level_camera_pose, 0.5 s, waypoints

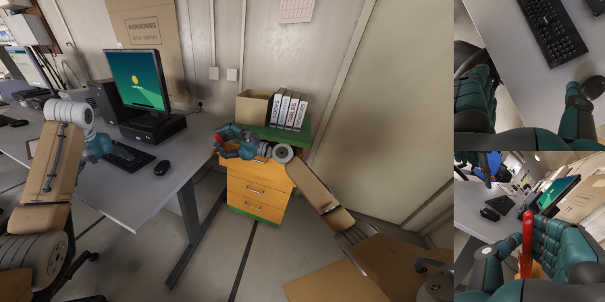R -23 330 591, -86 5 50, 35 -64 68, 16, tips 0 -26 180, 43 16 183, 14 16 183, -14 16 183, -43 16 183. L -495 374 472, -33 89 33, 79 7 61, 156, tips 0 97 180, 43 -93 183, 14 -93 183, -14 -93 183, -43 -93 183. Head -20 33. Camera 515, 0 55 83, 100 0 0
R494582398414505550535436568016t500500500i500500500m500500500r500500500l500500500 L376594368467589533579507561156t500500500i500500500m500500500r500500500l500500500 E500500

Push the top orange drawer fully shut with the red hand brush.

R501584412414505551534430563002t500522492i500489495m500490496r500490496l500491496 L376594368468589533579507561156
